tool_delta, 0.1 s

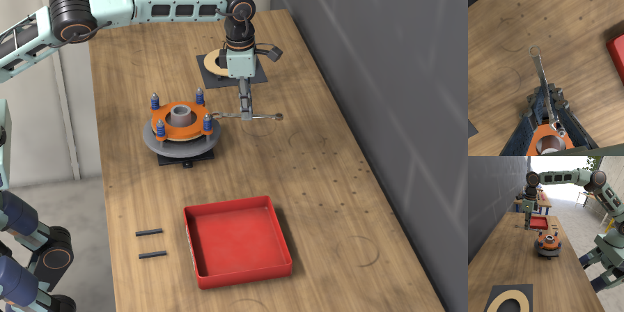R 22 1090 1523, 8 100 0, -6 0 -100, 13. Base. Camera 1231, 0 63 78, 100 1 0

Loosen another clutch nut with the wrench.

R495501499500501500487 B500500500
